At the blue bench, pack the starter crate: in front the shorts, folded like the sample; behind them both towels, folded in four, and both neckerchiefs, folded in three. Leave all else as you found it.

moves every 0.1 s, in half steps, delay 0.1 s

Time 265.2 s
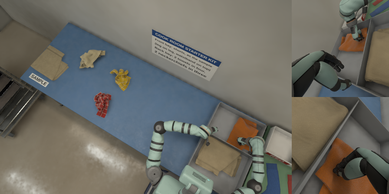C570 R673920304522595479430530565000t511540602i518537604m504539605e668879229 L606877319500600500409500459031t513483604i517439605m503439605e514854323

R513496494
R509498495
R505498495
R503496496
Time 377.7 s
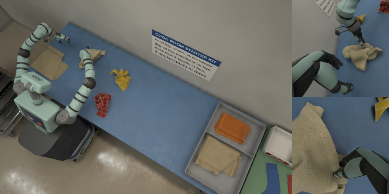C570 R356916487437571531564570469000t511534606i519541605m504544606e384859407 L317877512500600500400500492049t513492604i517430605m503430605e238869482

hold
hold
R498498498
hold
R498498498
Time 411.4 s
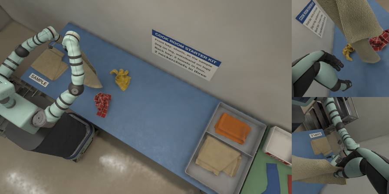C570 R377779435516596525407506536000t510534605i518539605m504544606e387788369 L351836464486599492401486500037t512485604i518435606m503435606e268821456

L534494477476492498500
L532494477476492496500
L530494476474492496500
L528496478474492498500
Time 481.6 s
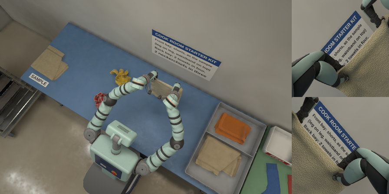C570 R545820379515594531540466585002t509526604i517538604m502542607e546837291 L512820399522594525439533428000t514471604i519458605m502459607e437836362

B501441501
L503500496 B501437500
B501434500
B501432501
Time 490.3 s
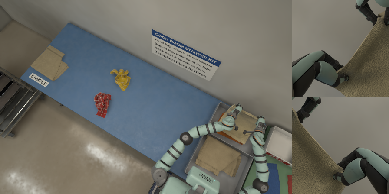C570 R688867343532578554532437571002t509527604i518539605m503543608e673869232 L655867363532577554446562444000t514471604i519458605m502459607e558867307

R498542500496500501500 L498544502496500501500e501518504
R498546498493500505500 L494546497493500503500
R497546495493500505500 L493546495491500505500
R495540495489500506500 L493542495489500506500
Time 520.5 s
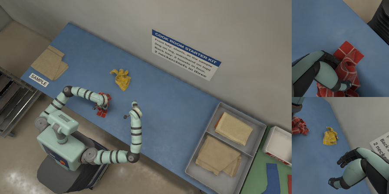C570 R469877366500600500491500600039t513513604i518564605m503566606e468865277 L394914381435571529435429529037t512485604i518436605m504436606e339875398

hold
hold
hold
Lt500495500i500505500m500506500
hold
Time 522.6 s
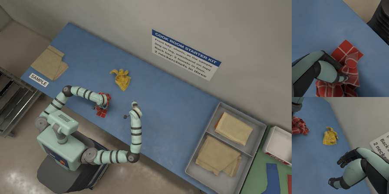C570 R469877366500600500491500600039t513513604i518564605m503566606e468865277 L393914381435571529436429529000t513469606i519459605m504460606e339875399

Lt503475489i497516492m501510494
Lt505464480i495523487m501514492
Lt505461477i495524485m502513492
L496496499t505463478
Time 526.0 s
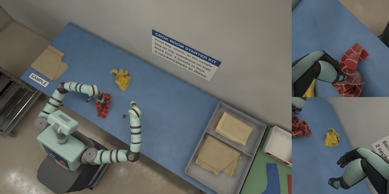C570 R466876367500600499488501599039t513513604i518564605m503566606e468864278 L394894386456588515417453530000t512465604i519459605m503464604e329871404

R475490504496494499500 L491432517493502481500e487492504
R475490504496494501500 L490432515493502481500
R477492503498492500500 L489432517493502481500
R477492503498492500500 L489432517497502481500
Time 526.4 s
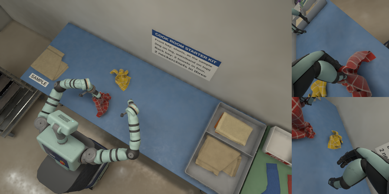C570 R461875368501600496482504598039t513513604i518564605m503566606e467863282 L393878390472595510411470534000t512465604i519460605m503464604e324867405

R477492503498492500500 L490432515499502484500
R479492503498492500500 L490432513500502486500
R480492501498492500500 L490432513504502486500
R478492501500492500500 L490432513504500488500
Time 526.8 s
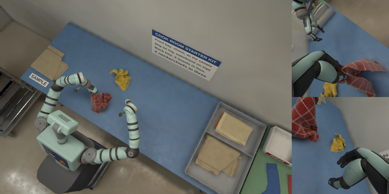C570 R457874368501600494476506597039t513513604i518564605m503566606e467863284 L392865393482598511409480535000t512465604i519460605m503464604e322862405

R478492501500492500500 L490432513504500488500e506478489
R478494501498492500500 L490432513504500486500e506476489
R480494501498492500500 L490432515502502486500e504474488
R478492499498492500500 L488432514502502486500e500470486
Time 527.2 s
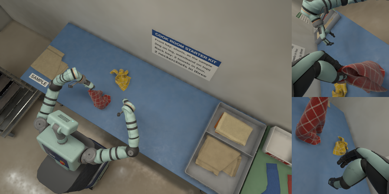C570 R453873369502600493470507595039t513513604i518564605m503566606e467862286 L390848397493599513407489535000t512465604i519460605m503464604e321853402

R478492499500492500500 L488432512504500486500e501468484
R480494499500492500500 L488432512504500488500e503470480
R480494497498492500500 L490432511504500488500
R478496497498492498500 L490434511504500486500
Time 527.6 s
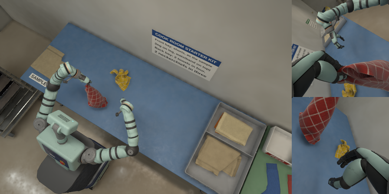C570 R449872369502600493465507593039t513513604i518564605m503566606e466862287 L389836400501599515407496535000t512465604i519459605m503464604e321847399

R480496497500492498500 L488436510504502486500
R484494498500494500500 L489446508504502490500
R488496498498496500500 L491460505503500492500
L495478503
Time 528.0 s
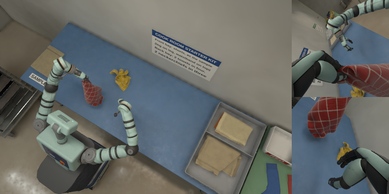C570 R446872368504600492460508591039t513513604i518564605m503566606e466861288 L388823402509598517407502536000t512465604i519459605m503464604e322839393

R496496497
hold
hold
hold
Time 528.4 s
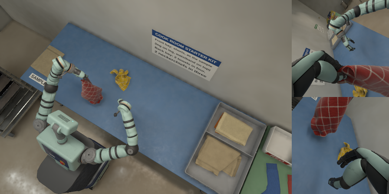C570 R446872368504600492460509591039t513513604i518564605m503566606e466861288 L388822403510598518407503536000t512465604i519459605m503464604e322838392

L494498497
hold
hold
hold
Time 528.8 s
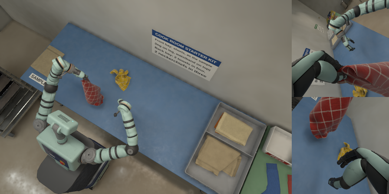C570 R446872368504600492460509591039t513513604i518564605m503566606e466861288 L387822403510598518407503536000t512465604i519459605m503464604e322838392

hold
hold
hold
hold
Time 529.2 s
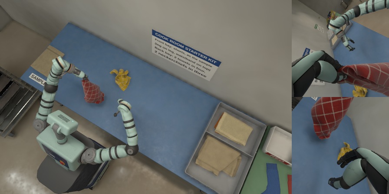C570 R446872368504600492460509591039t513513604i518564605m503566606e466861288 L387822403510598518407503536000t512465604i519459605m503464604e322838392

hold
hold
hold
hold
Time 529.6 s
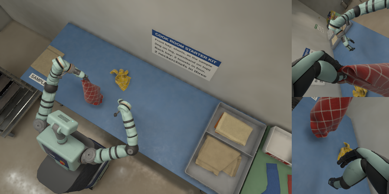C570 R446872368504600492460509591039t513513604i518564605m503566606e466861288 L387822403510598518407503536000t512465604i519459605m503464604e322838392

hold
hold
hold
Lt506465479
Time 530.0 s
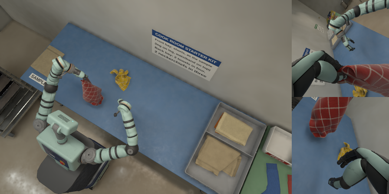C570 R446872368504600492460509591039t513513604i518564605m503566606e466861288 L387822403510598518407503536000t512465604i519459605m503464604e322838392

hold
hold
hold
hold
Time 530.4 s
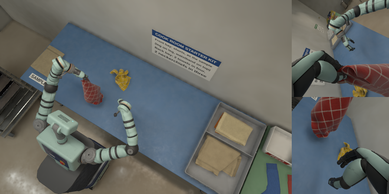C570 R446872368504600492460509591039t513513604i518564605m503566606e466861288 L387822403510598518407503536000t512465604i519459605m503464604e322838392

hold
hold
hold
hold
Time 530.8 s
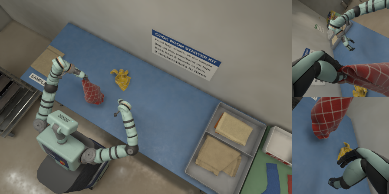C570 R446872368504600492460509591039t513513604i518564605m503566606e466861288 L387822403510598518407503536000t512465604i519459605m503464604e322838392

hold
hold
hold
hold
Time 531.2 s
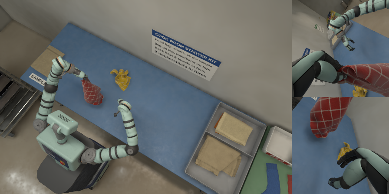C570 R446872368504600492460509591039t513513604i518564605m503566606e466861288 L387822403510598518407503536000t512465604i519459605m503464604e322838392

hold
hold
hold
hold
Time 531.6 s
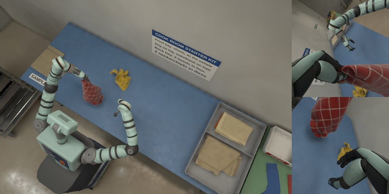C570 R446872368504600492460509591039t513513604i518564605m503566606e466861288 L387822403510598518407503536000t512465604i519459605m503464604e322838392

hold
hold
hold
hold
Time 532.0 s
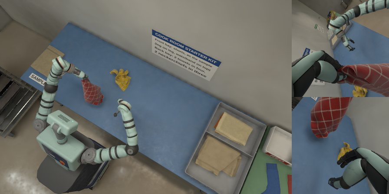C570 R446872368504600492460509591039t513513604i518564605m503566606e466861288 L387822403510598518407503536000t512465604i519459605m503464604e322838392

hold
hold
hold
hold
hold
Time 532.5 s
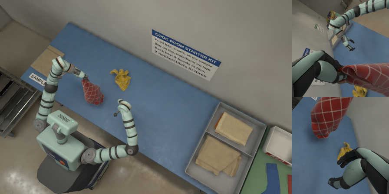C570 R446872368504600492460509591039t513513604i518564605m503566606e466861288 L387822403510598518407503536000t512465604i519459605m503464604e322838392

hold
hold
hold
hold
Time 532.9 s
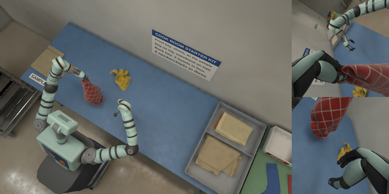C570 R446872368504600492460509591039t513513604i518564605m503566606e466861288 L387822403510598518407503536000t512465604i519459605m503464604e322838392

hold
hold
hold
R496496499502500500500 L498496498504496499500
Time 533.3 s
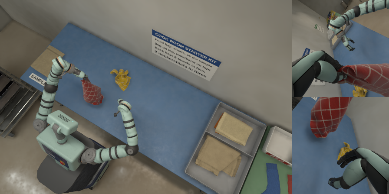C570 R446872368504600492460509591039t513513604i518564605m503566606e466861288 L387822403510598518407503536000t512465604i519459605m503464604e322838392

R496496497 L498496498509492497500
R497496495502502500500 L496498499514490498500
R497494495504502503500 L498498500519486497500
R497494495504502503500 L498498500521484497500
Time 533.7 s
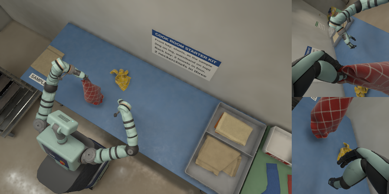C570 R445872368503600494460507591039t513513604i518564605m503566606e466861287 L388822403510596527405502530000t512465604i519459605m504464604e321838393

R497494495504502501500 L498498498521484497500
R497494495504502501500 L500498498521484497500
R497494495504502501500 L500498500521486497500
R495496495504502501500 L498498500521486497500
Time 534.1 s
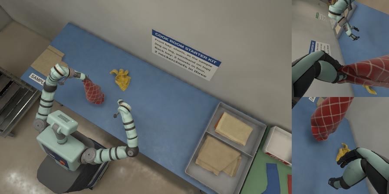C570 R445871367502600496461504592039t513513604i518564605m503566606e467862285 L388822404508591541402500519000t512465604i519459605m504464604e320839394

R495496495504502503500 L498498500521484497500
R495494495504502503500 L498498498521484497500
R495494495504502501500 L500498498519484497500
R493496495504502501500 L500500500518482501500
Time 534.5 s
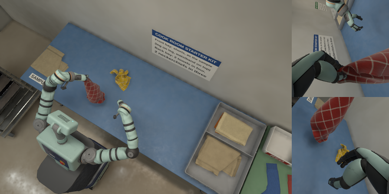C570 R445871366500600499463501593039t513513604i518564605m503566606e467862283 L389822404503582557400500506000t512465604i519459605m504464604e319839395

R493496495504502503500 L500500500516480502500
R495494495504502503500 L500498498514480504500
R495494495504502501500 L500498498514480504500
R493494495504504501500 L500500500514478504500e518496489
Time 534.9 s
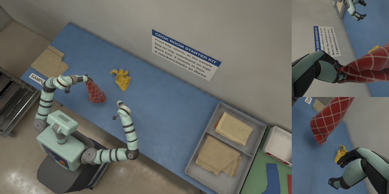C570 R444870366499600502464498593039t513513604i518564605m503566606e467862281 L389822405494576565400498493000t512464604i519459605m504464604e320837393

R490496496504504501500 L500500502514478504500
R490496496504502501500 L500500500513478506500
R490494496504502501500 L500502500511478506500
R488496496504502503500 L500502500512478504500
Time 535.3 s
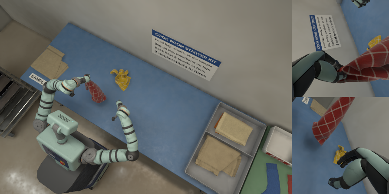C570 R443870365499600505466495594039t513513604i518564605m503566606e467862279 L390823405479568570403495476000t512464604i519459605m504464604e322835389

R488496496504502503500 L500502500514478504500
R490494496504502501500 L500502500514478504500
R488494498506502501500 L500502500514478504500
R488496498 L500502500513478506500
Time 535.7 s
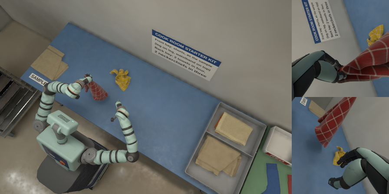C570 R441870364497600509468491594039t513513604i518564605m503566606e467863277 L390823406463560571410495457000t512464604i519459605m504464604e326831384

R488496496504502503500 L500502500513478506500
R486496498504502503500 L500502500514480504500
R486496498504502501500 L500502500512480504500
R488496498504502501500 L498502502510482504500
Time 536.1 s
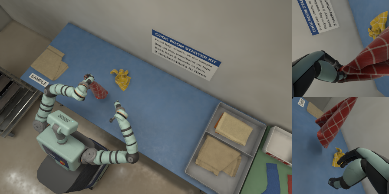C570 R439870364496599511470488595039t513513604i518564605m503566606e467863276 L390824406450552570417496444000t512464604i519459605m504464604e329830381

R492496497 L498502500508488503500
R494496499502500500500
hold
R496496499
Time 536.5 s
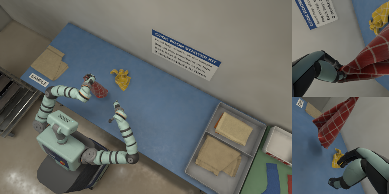C570 R438869364496599513471486595039t513513604i518564605m503566606e467863275 L391825407443547567423497436000t513463604i519459605m504464604e331829378

hold
hold
hold
hold
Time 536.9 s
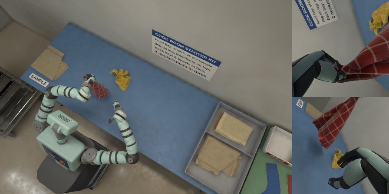C570 R437869364496599514471486594039t513513604i518564605m503566606e467863275 L391825407443547567423497437000t513463604i519459605m504464604e331829378

L494498497500498500500
hold
L496498497
hold
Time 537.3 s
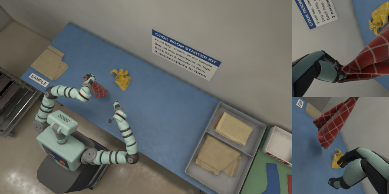C570 R437869364496599514471486595039t513513604i518564605m503566606e467863275 L390825406442547567423497436000t513463604i519459605m504464604e331829377

hold
hold
hold
hold
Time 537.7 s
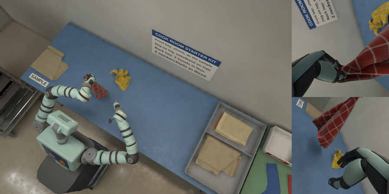C570 R437869364496599514471486595039t513513604i518564605m503566606e467863275 L391825406442547567423497436000t513463604i519458605m504464604e331829377

hold
hold
hold
hold
